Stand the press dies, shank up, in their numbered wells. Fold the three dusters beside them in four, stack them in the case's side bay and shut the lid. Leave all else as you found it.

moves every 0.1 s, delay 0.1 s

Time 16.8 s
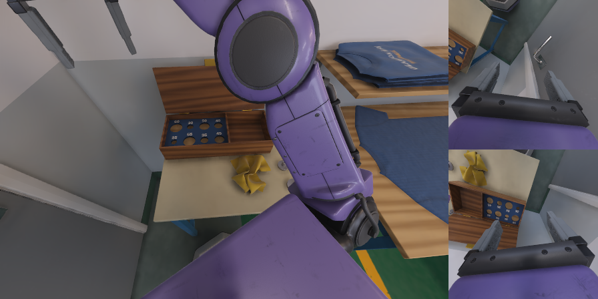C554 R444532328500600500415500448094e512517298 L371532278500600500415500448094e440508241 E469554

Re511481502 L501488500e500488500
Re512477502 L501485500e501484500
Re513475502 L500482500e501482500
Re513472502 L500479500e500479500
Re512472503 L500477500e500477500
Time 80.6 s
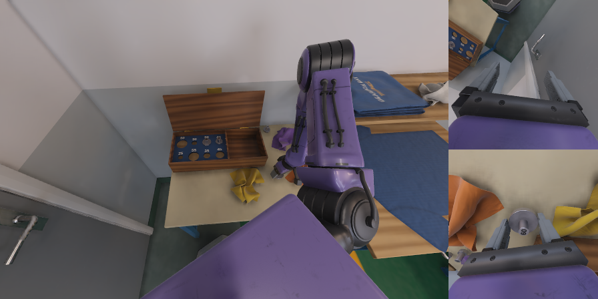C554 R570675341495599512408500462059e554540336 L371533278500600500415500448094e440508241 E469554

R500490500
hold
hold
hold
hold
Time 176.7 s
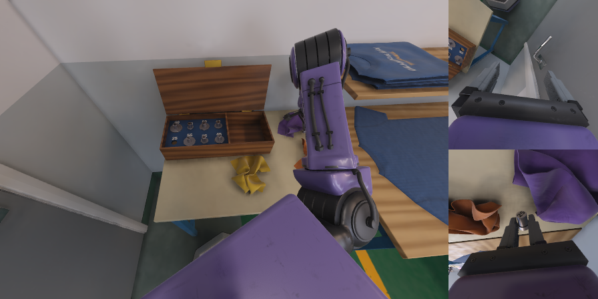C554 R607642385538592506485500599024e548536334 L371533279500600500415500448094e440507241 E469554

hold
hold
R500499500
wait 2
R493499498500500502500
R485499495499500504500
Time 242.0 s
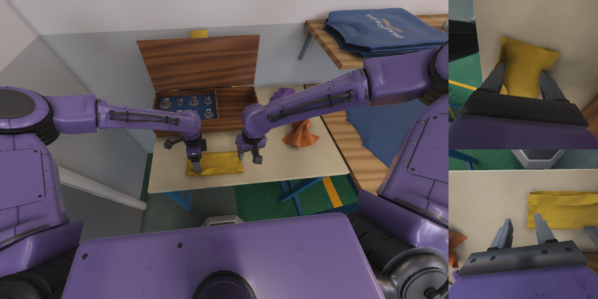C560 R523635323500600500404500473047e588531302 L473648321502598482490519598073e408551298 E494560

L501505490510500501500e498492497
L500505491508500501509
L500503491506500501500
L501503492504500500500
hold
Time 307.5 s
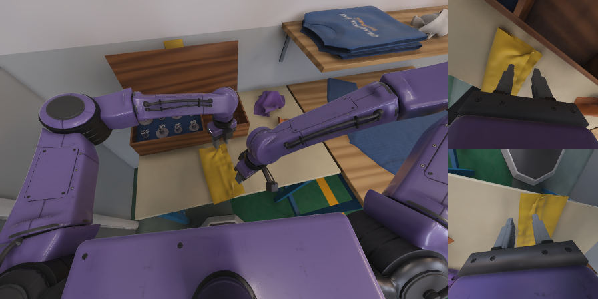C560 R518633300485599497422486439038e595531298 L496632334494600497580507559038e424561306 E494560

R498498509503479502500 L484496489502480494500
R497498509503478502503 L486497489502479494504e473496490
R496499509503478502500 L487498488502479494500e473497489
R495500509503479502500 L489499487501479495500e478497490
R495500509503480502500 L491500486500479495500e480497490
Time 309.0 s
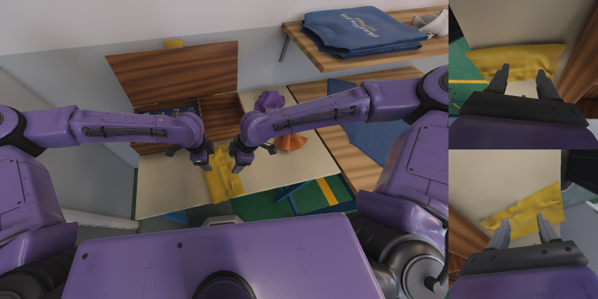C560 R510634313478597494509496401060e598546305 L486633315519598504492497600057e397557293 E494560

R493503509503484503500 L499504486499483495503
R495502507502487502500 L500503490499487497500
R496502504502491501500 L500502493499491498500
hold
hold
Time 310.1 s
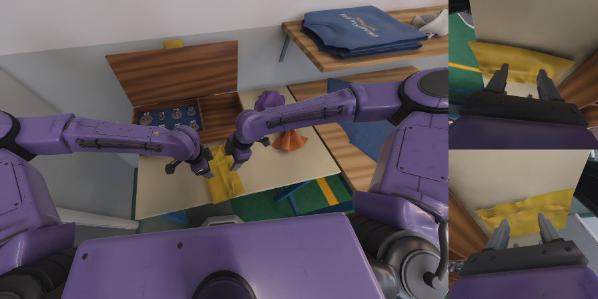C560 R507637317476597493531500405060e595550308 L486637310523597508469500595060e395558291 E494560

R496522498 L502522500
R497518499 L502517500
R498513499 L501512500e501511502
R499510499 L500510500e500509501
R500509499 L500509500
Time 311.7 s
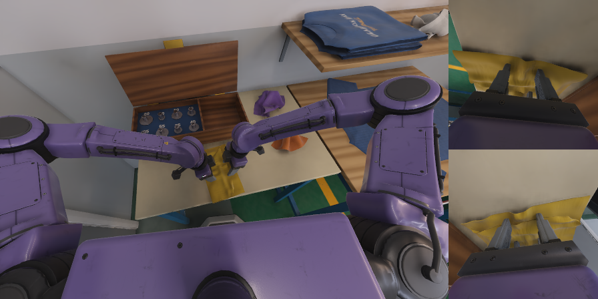C560 R505649316476597493531500405053e591556312 L487649310523597508469500595052e397565294 E494560

R500501500499499500491 L500502500500500500492
hold
R500501500500500500500
hold
hold
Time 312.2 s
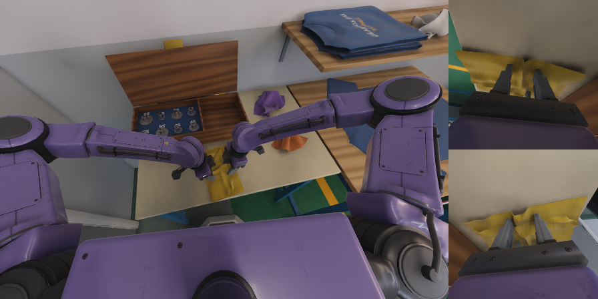C560 R505649316476597492531500405044e591556312 L487649310523597508469500595045e397565294 E494560

hold
R500501500500500500493 L500502500500500500492
hold
hold
hold
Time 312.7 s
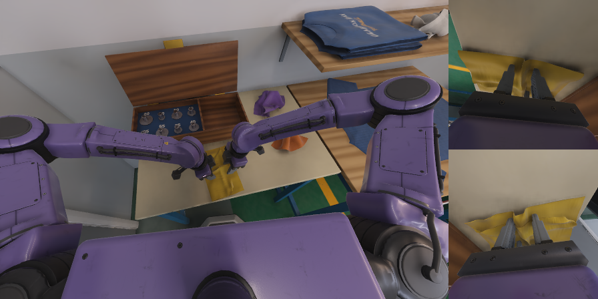C560 R505649316476597493531500405037e591556312 L487649310523597508469500595037e397565294 E494560

R499501501499500500491 L500502501500500500492
hold
hold
R500501500500500500500
R500501500500500500493 L500502500500500500491
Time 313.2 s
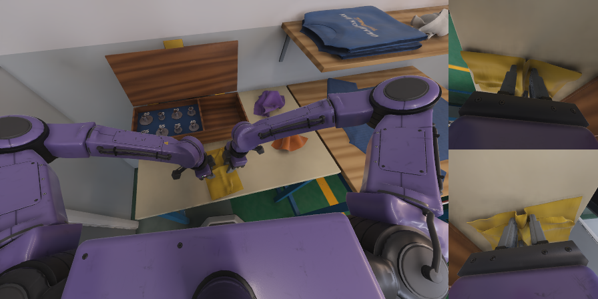C560 R505649316476597492531500405028e591556312 L487649310523597508469500595029e397565295 E494560

hold
hold
R500501500500500500491 L500502500500500500492
hold
hold
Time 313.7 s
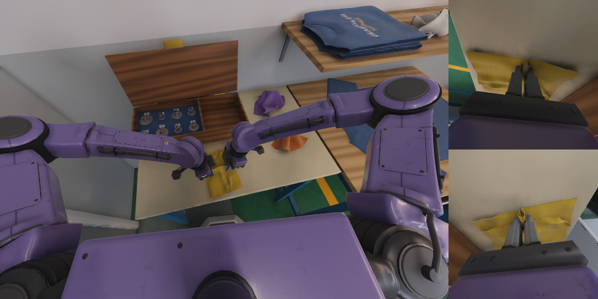C560 R505649316476597492531500405012e591556312 L487649310523597508469500595012e397565294 E494560

hold
R500501500500500500494 L500502500500500500494
R500501500500500500494 L500502500500500500494
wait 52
R500498500 L500499500
R500493500 L500494500
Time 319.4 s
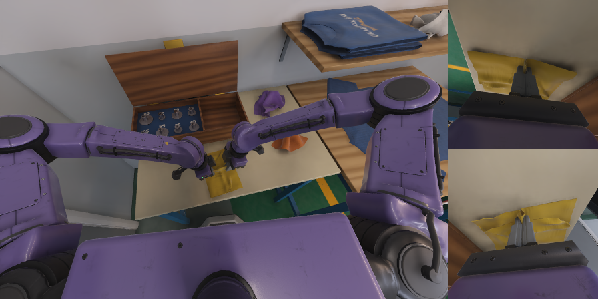C560 R505649316476597492531500405005e591556312 L487649310523597508469500595005e397565294 E494560

R500486500 L500486501
R500479500 L500479501
R500474500 L500475500e494488495
R500473501 L500474500
R500473502e507490494 L500473501
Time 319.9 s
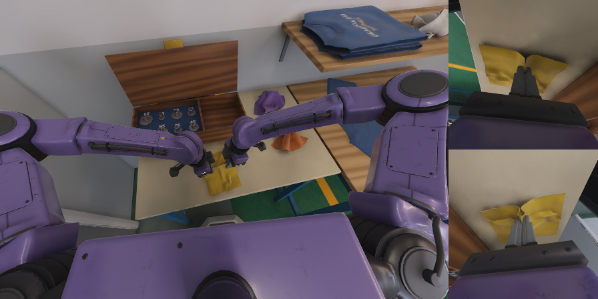C560 R505642316476597492531500405005e592552310 L487642310524597508469500595005e396561293 E494560

R501473502e507490493 L500473502
R501473502e507490493 L501473502
R501473503e506489493 L501473503
R502474505e506491493 L503474505
R505476508 L504476509
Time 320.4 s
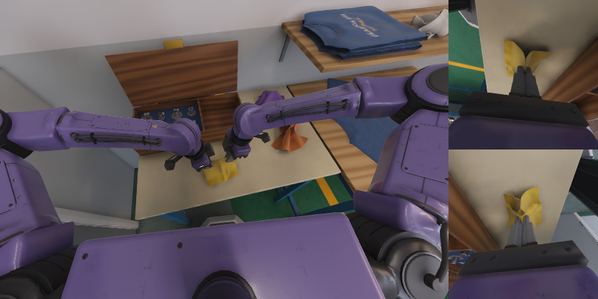C560 R505629317476597492531500405005e595547307 L487629311524597508469500595005e395555291 E494560

R507479512500501500500 L507479513500501500500
R509481515500502500500 L509480516499502500500
R510483517500503500500 L510483518500503500500
R512485518500503500500 L511485520500503500500
R512488519499503500500 L512488521500503500500
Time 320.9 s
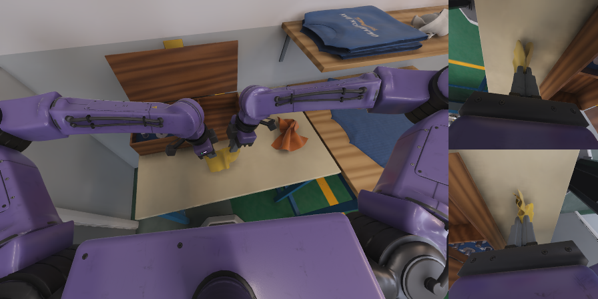C560 R509620323476597493529500404005e599544304 L491620318524597507471500596005e398550292 E494560

R513489520500503500500 L512489521500503500500e512502509
R512490520500503500500 L512489521500503499500
R512490520500503499500 L512490521500503499500
R511490518500503499500 L511490520
R510491516500503500500 L510492518500502500500
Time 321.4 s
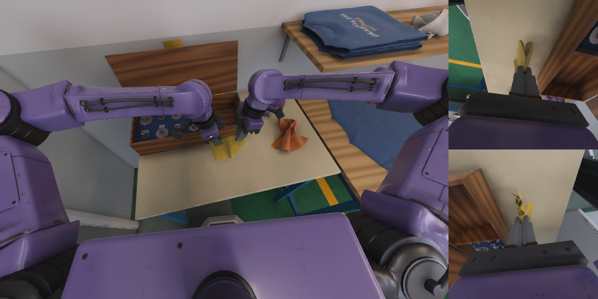C560 R514615332476597494524500403005e602544301 L496615327525597505476501597005e404550295 E494560

R508493512 L507494514
R506496508500501500500 L505496509
R503498504 L502497504501501500500
hold
L500499500
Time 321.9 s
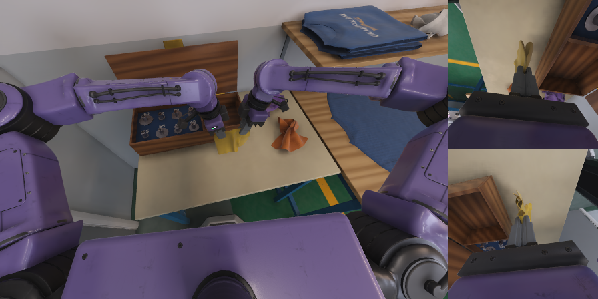C560 R517613336476597494522500402005e603543300 L499613332524597505478500598005e408549298 E494560

L500500500
R500500500
Re501503501
hold
hold
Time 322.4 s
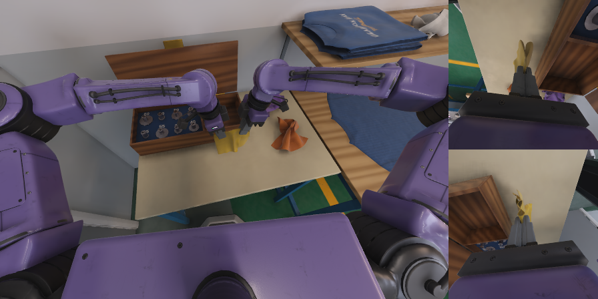C560 R517613336476597494522500402005e603544300 L499613332524597505478500598005e408549298 E494560

hold
hold
hold
hold
hold
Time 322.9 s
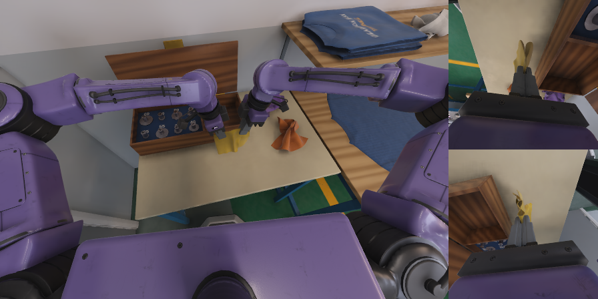C560 R517613336476597494522500402005e603544301 L499613332524597505478500598005e408549298 E494560

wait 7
R499500502 L499500502
R499501506 L499501506
R497502511 L497502511
R497503515 L496504515e502508503
R496504518 L496504518
R496504520 L496504520
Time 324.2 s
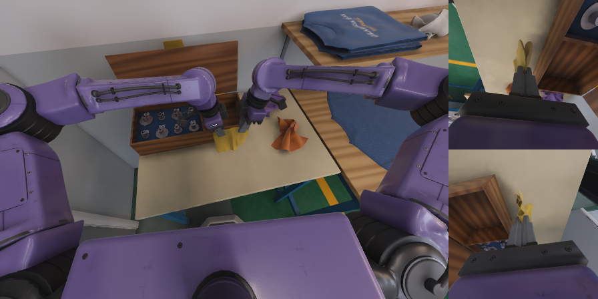C560 R516613340476597494522499402005e601544302 L498613336524597505478500598005e409550298 E494560

R495504520 L496503520
R495504520 L495504519
R495503520 L495504519
R496504520 L495504519
R496504519 L496504520e505507504
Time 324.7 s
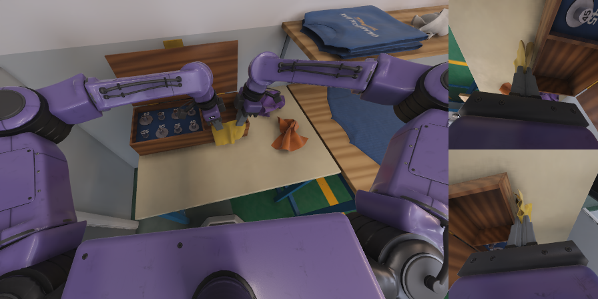C560 R514615349476597494522499403005e596546306 L496615345524597505478500598005e411553300 E494560

R496504519 L496505520e506509505
R496504519 L496505520e506510505
R495505519 L495505519
R495507519e489510508 L495507518
R496509518 L496508518
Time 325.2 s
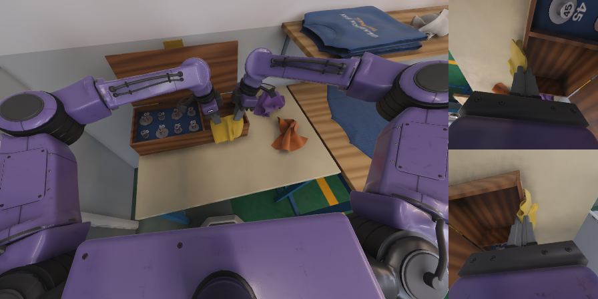C560 R512617358476597494522499402005e590548310 L494617354524597505478500598005e413557302 E494560

R497510517 L496511517
R497512516 L497512516
R497513515 L497513515
R496515514 L497514514
R497516513 L497516513
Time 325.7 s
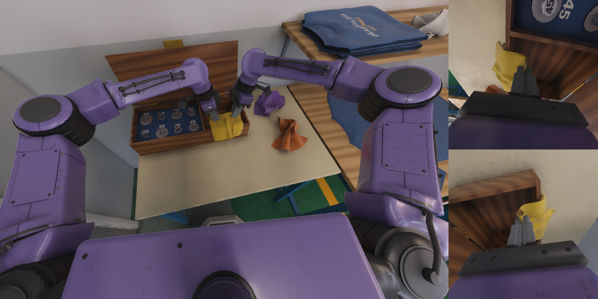C560 R511622365476597494522499402005e585552313 L492622361524597505478500598005e416560303 E494560

R497516512 L497516512
R498516512 L497517511
R497516512 L497516511
R497517512 L497516512
R497517512 L497516512
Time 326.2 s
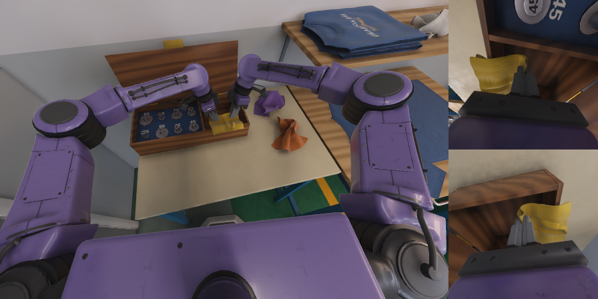C560 R509629371476597494522499403005e580557316 L491630367524597505478500598005e419565305 E494560

R498516512 L497516512e508514503
R498516512 L498517512
R497516512 L497516512
R497515513 L497515513
R497515513 L497515513
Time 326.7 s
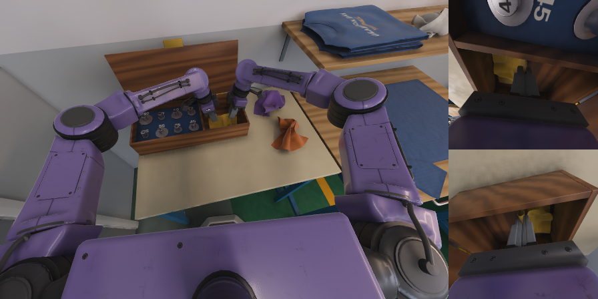C560 R508636376476597494522499402005e574562318 L490636372524597505478500598005e423570306 E494560

R497514513 L497515513
R497514512 L498514513
R497512512 L497511512
R498509509 L498509508
R499505506 L498505505
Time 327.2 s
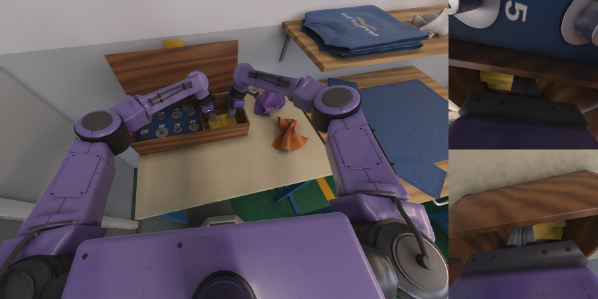C560 R507643382476597494522499402005e567568319 L489643378525597505478500598005e429574307 E494560

hold
L500501501
R500500500
hold
hold
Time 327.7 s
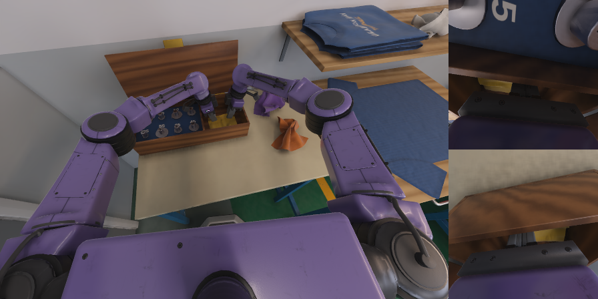C560 R506644384476597494522500402005e565570320 L488645380524597505478500598005e431575307 E494560

R499499504500501500518 L499499504500500500517
R498498507501501500500 L498497508
R498498510504501501500 L498497510503499501500
R497498511507501502500 L498497511507499502500
R498497513512501503500 L497496512512498503500
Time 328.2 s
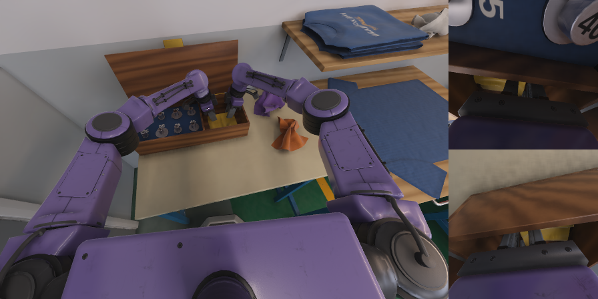C560 R506644386475597497521502402023e563570319 L488644382524597507478498597022e433576307 E494560

R497494514514501503500e516493499 L497494514514498503500
R497491512513501503500e517492498 L497491512512499502500
R498488507508501502500 L498489508509499502500e491493499
R499485504505501501500 L499486504e492494498
R500484500 L500484500
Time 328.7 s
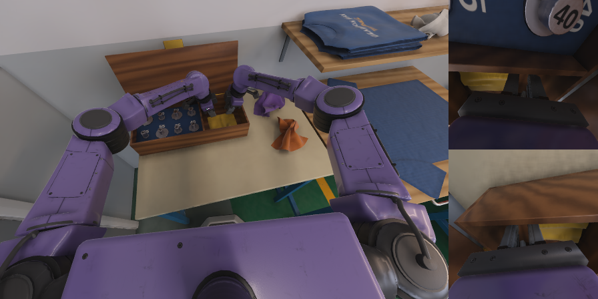C560 R505641391472595514519519404023e569568319 L487641387520595524476481595022e429573307 E494560

R500484499 L500484499501500500500
R501484497501500500500 L501483497501500500503
R503480493 L501481492
R505476487500500500504 L500475486500500500504
R507471482499500500500 L501471481
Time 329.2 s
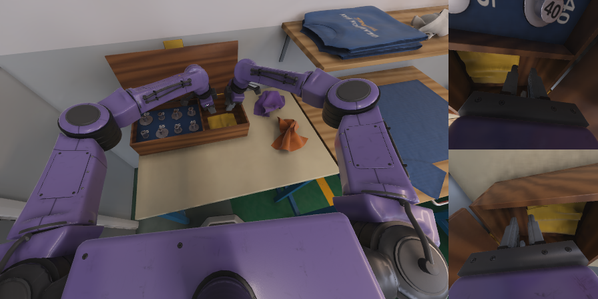C560 R505633390472595516518522404023e572562318 L487633386519595526476479595027e426568306 E494560

R507469479498500500507e521481492 L501468479499500500500e483481494
R507468480 L502469479
R507470482 L501470480498500500503
R506476485 L501477484
R505484489 L501483488
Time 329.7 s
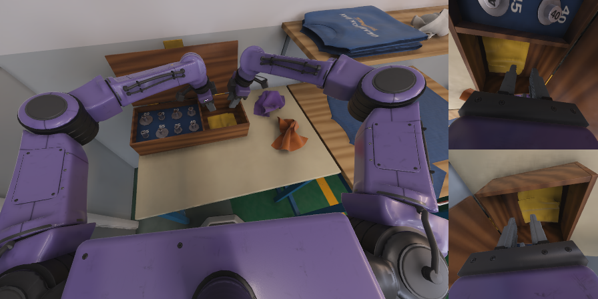C560 R509619382471595515518521404030e581553315 L487619377519595525476480595030e418559304 E494560

R503491494
R501496498499500500500 L500496498
hold
hold
hold
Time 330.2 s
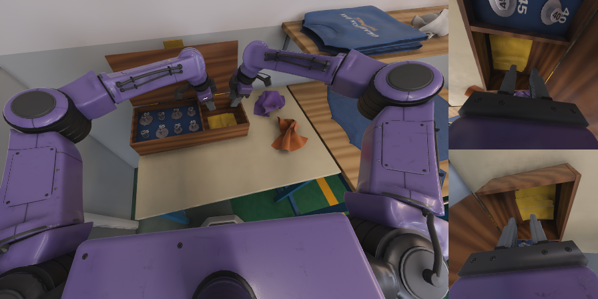C560 R510616379472595514518520404030e584550313 L487616375519595524476481595030e417556303 E494560

R504500497500497499500 L502500498500501501500
R510500493501494497500 L504500495499502501500
R520500488501489495500 L507500491497504503500
R527500483502485493500 L510500488496506504500
R533500479502482491500e525499489 L512500486496507506500
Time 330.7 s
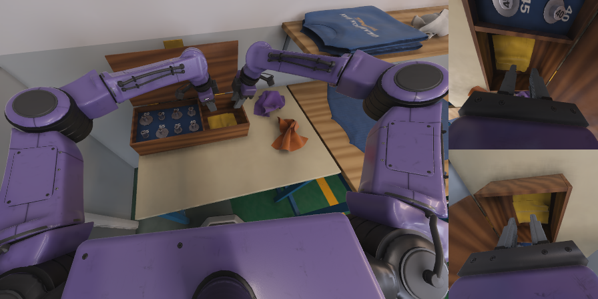C560 R514616377474596513528520406030e586549312 L489616373518596522479482596030e418556303 E494560

R535500478503481490500 L513500485496508506500
R535500478502480490500 L513500485496508506500e513500503
R534500478502480490503 L513500485495508506503
R534502478502480490500 L512500487495507506500
R534503480502480490500 L513500487495507506500
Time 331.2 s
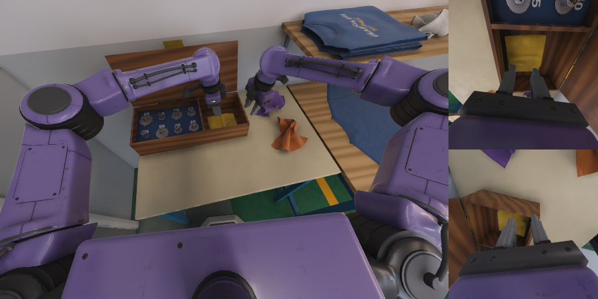C560 R528616368484598511555518418033e598549306 L494616367512598514491487599033e424555304 E494560

R532505481502480491500 L513500488496507505500
R530508482501479492500 L514500489496507504500
R528510484501479492500 L515501490496508503500
R526512485501479493500e518511488 L516501491497508503500
R525514487501479493500e517511488 L516502492497508503500
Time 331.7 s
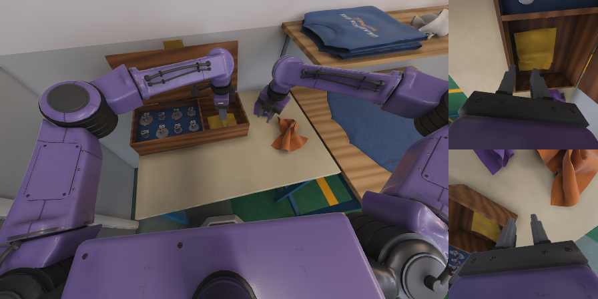C560 R543620359495599511582510443033e608550299 L501617361505600506505494600033e432554306 E494560

R524516487501480493500e515512489 L516501494497507503500
R522515489501481493500e513511490 L515502494497507503500
R519514490500483494500 L513501495497506503500
R514510492500487496500 L509501496498505502500
R510507495500492497500 L506501498499503501500
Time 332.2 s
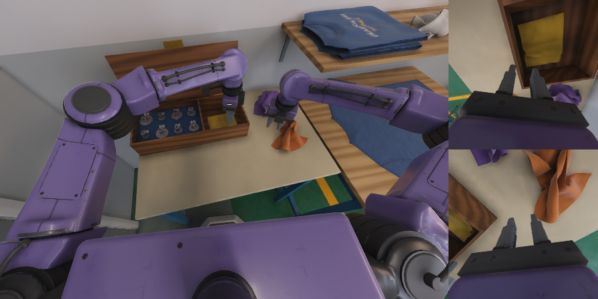C560 R553626353502599511596502470033e615555294 L508617358501600501516499599033e441556306 E494560

R505504497500496498500
R501501499500498499500 L501500500
hold
hold
R500500500
B500500499
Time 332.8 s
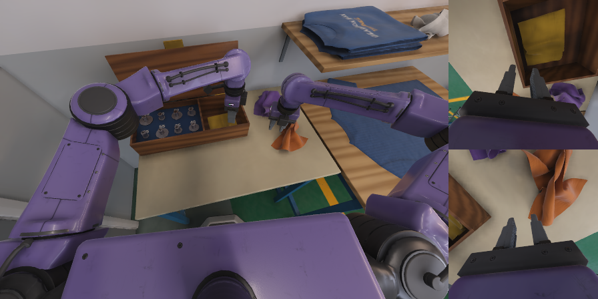C560 R555628352503599512597500476033e616556293 L509618358500600500518500598033e443556306 E494560

B500500491
B500500476
R501500499 L501500499 B500500458
R503500499 L503499499 B500500444
B500500434
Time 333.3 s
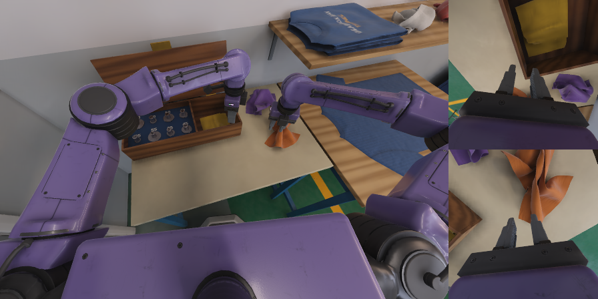C560 R556628352503599511597500476033e615556295 L509618358501600500518500598033e442556305 E494560

L502499500 B500500430
B500500431
B500500436
B501500446
B501500460
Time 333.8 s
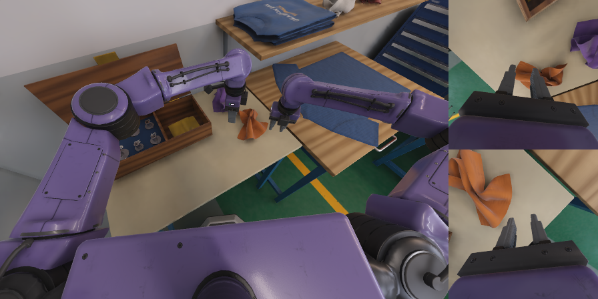C560 R556628352503599512597500476033e615556295 L509617358500600500518500598033e442556305 E494560

L498500500 B501500477
hold
R497499500 L497500500
hold
hold
